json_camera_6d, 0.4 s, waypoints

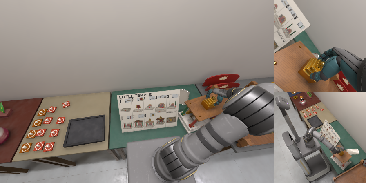R 443 51 658, 0 62 78, -33 -74 59, 46, tips 13 8 105, 17 67 106, 3 67 105. Base. Camera 789, 0 -63 -78
{"arm": {"position": [0.443, 0.051, 0.658], "rotation": [-0.943, 0.262, -0.204, -0.332, -0.737, 0.589], "gripper": 0.046, "thumb": [0.013, 0.008, 0.105], "index": [0.017, 0.067, 0.106], "middle": [0.003, 0.067, 0.105]}, "base": [0.000, 0.000, 0.000]}

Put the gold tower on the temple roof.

{"arm": {"position": [0.443, 0.051, 0.659], "rotation": [-0.943, 0.262, -0.204, -0.332, -0.737, 0.589], "gripper": 0.072, "thumb": [0.013, -0.003, 0.105], "index": [0.017, 0.081, 0.106], "middle": [0.003, 0.083, 0.105]}, "base": [0.000, 0.000, 0.000]}
